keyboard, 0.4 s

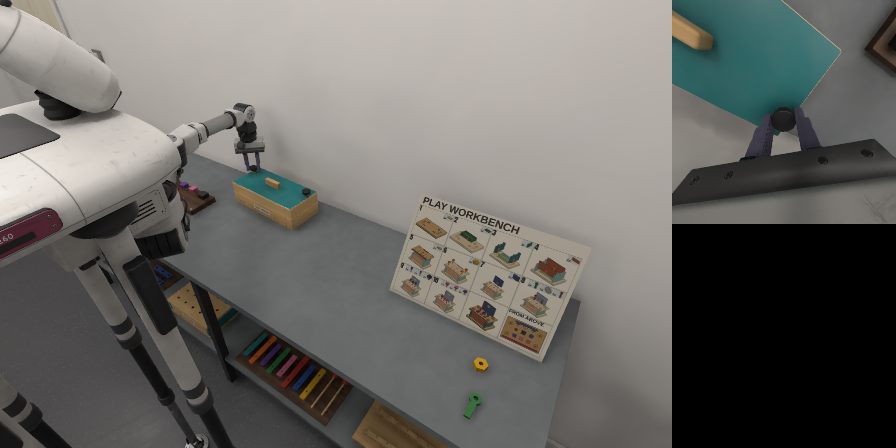R -353 713 1326, -1 100 0, -99 -1 -11, 30. Base. Camera 1651, -2 61 80, 100 3 0

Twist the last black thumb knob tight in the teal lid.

> e19 z15
